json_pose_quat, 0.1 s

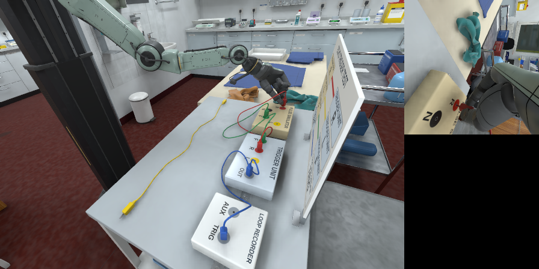R 824 300 77, 69 -36 -63, 35 92 -14, 1, tips 24 41 148, 22 68 150, 8 55 76, -14 51 67. Base. Camera 882 -455 433, -42 69 -59, 88 47 -8
{"arm": {"position": [0.824, 0.300, 0.077], "rotation": [0.406, 0.133, 0.893, -0.141], "gripper": 0.001, "thumb": [0.024, 0.041, 0.148], "index": [0.022, 0.068, 0.150], "middle": [0.008, 0.055, 0.076], "ring": [-0.014, 0.051, 0.067]}, "base": [0.000, 0.000, 0.000]}

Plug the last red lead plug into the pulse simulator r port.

{"arm": {"position": [0.824, 0.299, 0.070], "rotation": [0.405, 0.133, 0.893, -0.142], "gripper": 0.000, "thumb": [0.025, 0.066, 0.139], "index": [0.027, 0.042, 0.139], "middle": [0.008, 0.054, 0.075], "ring": [-0.014, 0.052, 0.067]}}
